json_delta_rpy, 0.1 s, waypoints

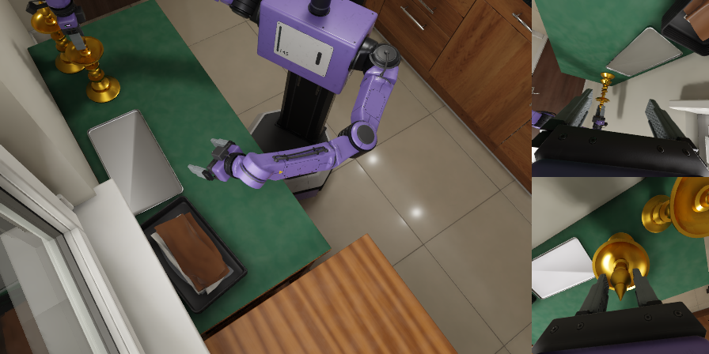R 471 -625 266, 0 2 -100, -69 -72 -1, 44. L 610 -63 259, -8 -81 -58, 100 -9 -1, 93. Base. Camera 1030 296 1335, -38 -15 -91, -49 87 7

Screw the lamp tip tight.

{"right": {"position": {"x": -0.3, "y": 0.2, "z": -0.1}, "grip": 0.29}, "left": {"position": {"x": -0.1, "y": 0.0, "z": 0.0}}}
